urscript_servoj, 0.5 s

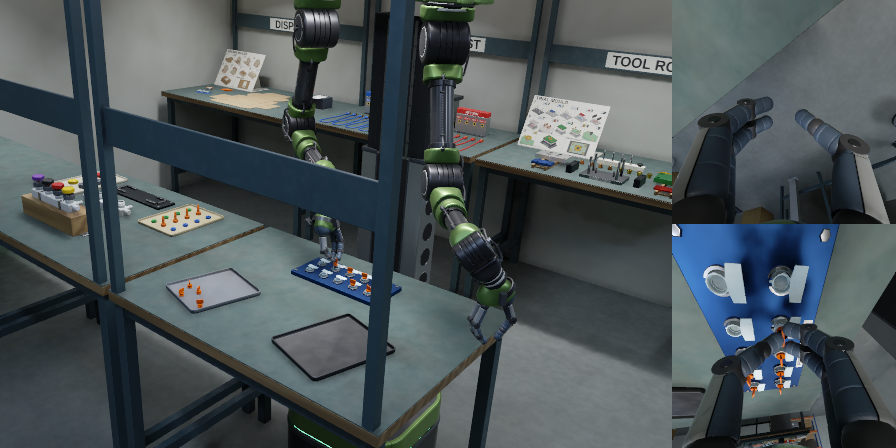R joints -58 -31 110 -25 -51 -111, 216 -16 880, -12 23 -97, -99 -10 10, 0, tips 0 -9 145, 12 7 146, -12 7 146. L joints 42 14 74 -40 -93 -83, 379 579 912, 0 0 -100, -75 66 0, 24, tips 0 21 145, 12 -20 147, -12 -20 146. Torso joints 800. Base. Camera 1707 1076 1727, -75 -55 -37, -60 80 4
servoj([-1.0082, -0.5352, 1.9277, -0.4435, -0.8860, -1.9396]) # right
rq_move(255) # right
set_thumb([0.000, -0.009, 0.145]) # right
set_index([0.012, 0.007, 0.146]) # right
set_middle([-0.012, 0.007, 0.146]) # right
servoj([0.7261, 0.2447, 1.2873, -0.6919, -1.6156, -1.4506]) # left
rq_move(206) # left
set_thumb([0.000, 0.021, 0.145]) # left
set_index([0.012, -0.020, 0.147]) # left
set_middle([-0.012, -0.020, 0.146]) # left
set_torso([0.800])
set_base([0.000, 0.000, 0.0000])

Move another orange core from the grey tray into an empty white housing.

servoj([-1.0171, -0.5196, 1.9007, -0.4537, -0.8940, -1.9489]) # right
set_thumb([0.000, -0.004, 0.143]) # right
set_index([0.012, 0.004, 0.145]) # right
set_middle([-0.012, 0.004, 0.145]) # right
rq_move(207) # left
set_thumb([0.000, 0.020, 0.145]) # left
set_index([0.012, -0.021, 0.147]) # left
set_middle([-0.012, -0.019, 0.146]) # left
set_base([0.000, 0.000, -0.0001])
